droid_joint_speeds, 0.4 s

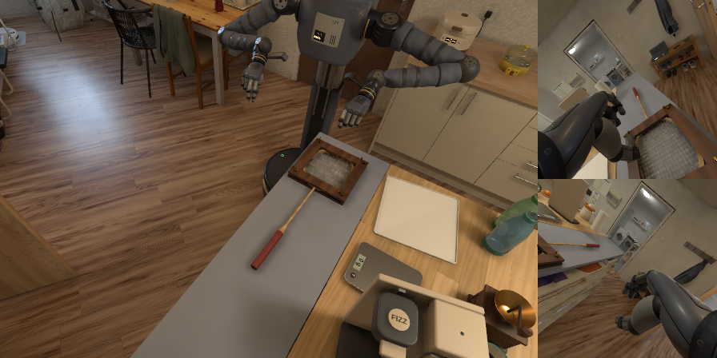R joints 18 53 -40 144 6 -72 55, 447 -163 190, 39 8 -92, 90 19 40, 40, tips 15 19 124, 24 75 125, 6 75 126, -10 40 66, -21 39 60. L joints 69 79 -94 144 5 -56 84, 449 229 202, 40 -6 -91, -90 15 -40, 25, tips 16 -19 106, 16 -74 107, 6 -44 74, -10 -40 66, -22 -39 59. Torso joints 835. Base. Camera 1412 365 967, -59 -26 -76, -47 88 7

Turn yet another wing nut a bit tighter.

[-0.01, 0.01, 0.01, 0.01, 0.00, 0.00, 0.02, 0.58, 0.000, 0.000, 0.000, 0.000, 0.000, 0.000, 0.000, 0.000, 0.000, 0.000, 0.000, 0.000, 0.000, 0.000, 0.000, 0.00, 0.00, 0.00, 0.01, -0.01, -0.02, 0.00, 0.75, 0.000, 0.000, 0.000, 0.000, 0.000, 0.000, 0.000, 0.000, 0.000, 0.000, 0.000, 0.000, 0.000, 0.000, 0.000, 0.000, 0.000, 0.000, 0.000]
